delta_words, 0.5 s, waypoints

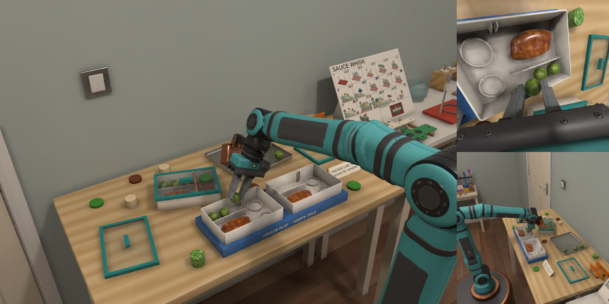R -6 726 983, -39 89 -23, -76 -45 -47, 29. Base. Camera 812, -2 51 86, 100 4 0

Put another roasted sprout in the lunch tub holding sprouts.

R down 38 close 1 B500500500
